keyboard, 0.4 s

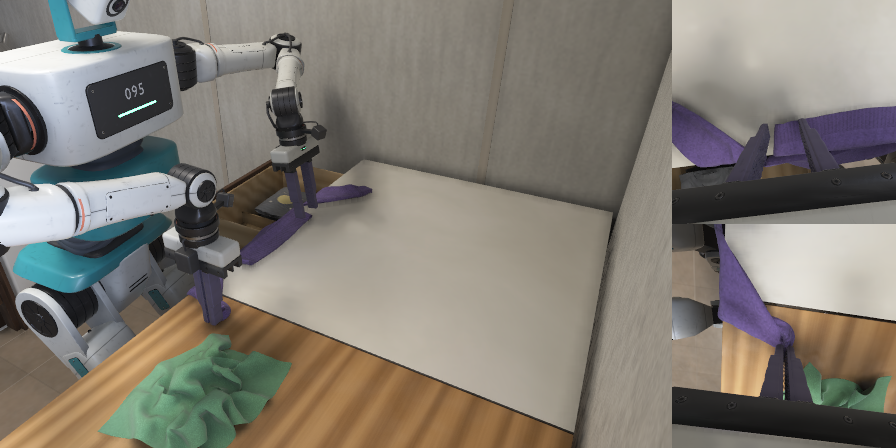R -225 599 692, 0 100 0, 87 0 -49, 4. L -75 584 1063, 14 99 -8, -49 0 -87, 46. Base. Camera 1417, 0 51 86, 100 1 0

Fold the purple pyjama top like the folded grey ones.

R> x2 L> a7 f17 w6
